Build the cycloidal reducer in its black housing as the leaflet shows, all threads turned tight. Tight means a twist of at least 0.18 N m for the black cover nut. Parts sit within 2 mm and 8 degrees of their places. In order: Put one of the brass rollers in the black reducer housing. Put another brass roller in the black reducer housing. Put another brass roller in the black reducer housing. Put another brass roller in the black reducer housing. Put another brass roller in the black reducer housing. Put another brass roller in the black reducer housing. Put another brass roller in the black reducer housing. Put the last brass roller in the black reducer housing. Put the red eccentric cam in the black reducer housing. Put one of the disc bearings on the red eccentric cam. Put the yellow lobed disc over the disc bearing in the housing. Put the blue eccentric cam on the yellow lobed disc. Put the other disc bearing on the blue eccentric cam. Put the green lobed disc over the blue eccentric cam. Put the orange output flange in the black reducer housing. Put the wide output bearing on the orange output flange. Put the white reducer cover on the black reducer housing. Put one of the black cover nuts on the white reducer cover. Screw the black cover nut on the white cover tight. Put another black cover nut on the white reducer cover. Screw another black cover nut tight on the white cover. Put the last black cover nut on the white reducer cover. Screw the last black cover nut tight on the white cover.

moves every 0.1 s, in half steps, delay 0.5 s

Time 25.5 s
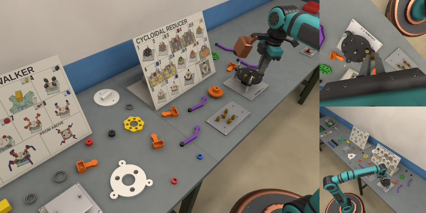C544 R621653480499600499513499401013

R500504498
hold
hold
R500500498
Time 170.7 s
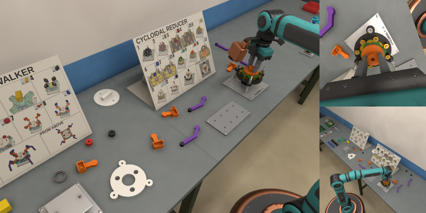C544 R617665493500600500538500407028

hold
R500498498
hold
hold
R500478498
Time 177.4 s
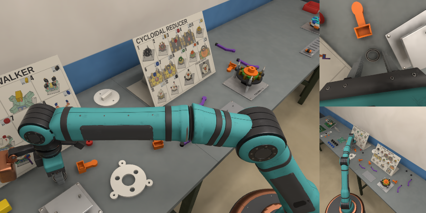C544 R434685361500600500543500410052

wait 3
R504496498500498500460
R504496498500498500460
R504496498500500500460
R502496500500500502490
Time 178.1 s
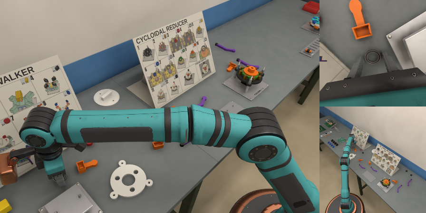C544 R434686361500600500543500410052

R502496500500500502490
R502496500500500500490
hold
hold
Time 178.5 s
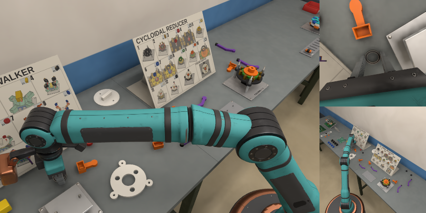C544 R434686361500600500543500410041

hold
hold
hold
R502480498
R502458498
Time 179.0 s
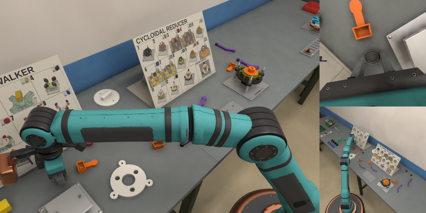C544 R434686361500600500543500410041

R504428500
R508408502500502502500
R518406510500506500500
R534416521502508500500
R557430539502512498500
R581442555502514498500
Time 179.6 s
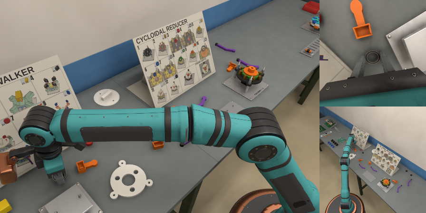C544 R434681361500600500543500410041

R603456572502518498500
R621466582502522498500
R632476590502526498500
R638480594502528498500
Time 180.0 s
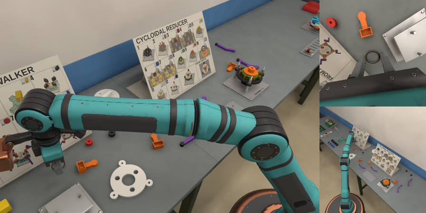C544 R438668364500600500540500408041

R640484596502530498500
R640484596502530498500
R640484596504532498500
R640484596504532498500
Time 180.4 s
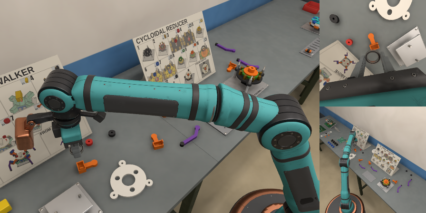C544 R453662375501600501531500405041

R638484596504534498500
R640484596504534498500
R640484596504536496500
R640484596504536496500
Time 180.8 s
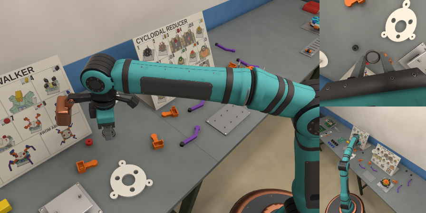C544 R476660391502600501514501401041

R640484596504536498500
R640486596504536498500
R640484596504536498500
R640484598504536498500
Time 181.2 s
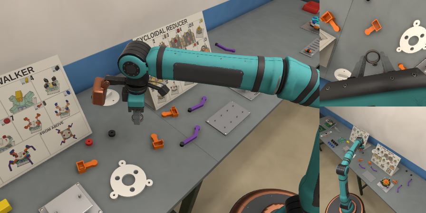C544 R498658407503600502495502400041

R638484598504538498500
R640484598506538498500
R640484598506536496500
R640484598506536496500
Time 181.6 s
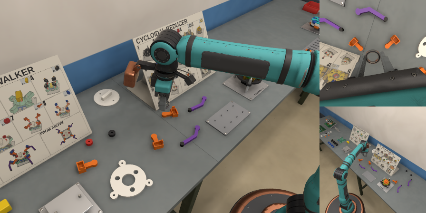C544 R520656423505600503474504403041

R640484598506534498500
R640484598506534498500
R640484598506534498500
R640484598506532498500
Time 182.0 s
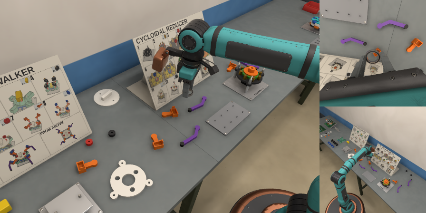C544 R543654439506600503454506411041

R638486598504532498500
R638484598504530498500
R638486598504528498500
R638488596506526496500
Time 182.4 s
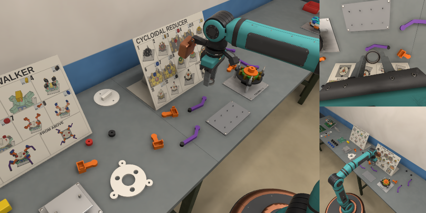C544 R565652455508600504438508422041

R630496590506524496500
R617506582506520496500
R597522570504516498500
R577536555504514498500
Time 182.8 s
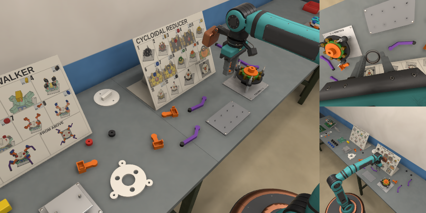C544 R588650471509600505425510435041

R551546537502510498500
R532546523502508498500
R514532510
hold
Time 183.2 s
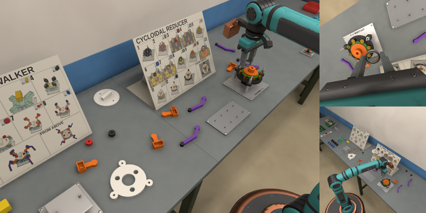C544 R608650486511599506417512445041

hold
hold
hold
hold
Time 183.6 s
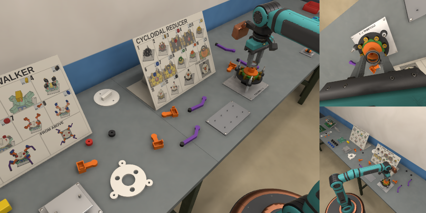C544 R616658492512599506414513451041

hold
R498498498
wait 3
R500502498502500498500
R498506496504500494500
R498510496
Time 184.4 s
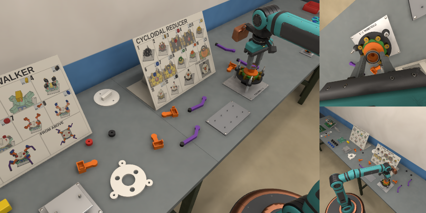C544 R617659492512599506414514451041

R500510498
R504508500
R506504502
R508500502500500502500
R508500502498500504500
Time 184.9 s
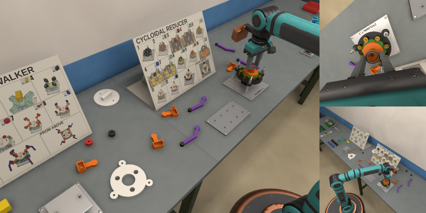C544 R616660492514599507414516451041

R506500500496500508500
R504502500494500514500
R502502500492500516500
R500504498490500518500
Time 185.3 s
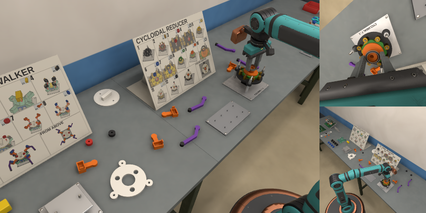C544 R617661493514599508414516451041

R500510498492500516500
R498514496494500512500
R498516496496500508500
R500516496
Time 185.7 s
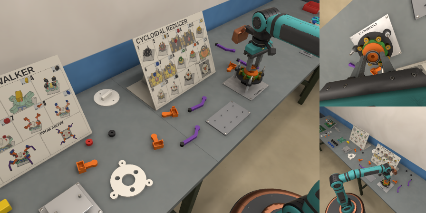C544 R617662493508600505413509451041

R500512498
hold
hold
hold
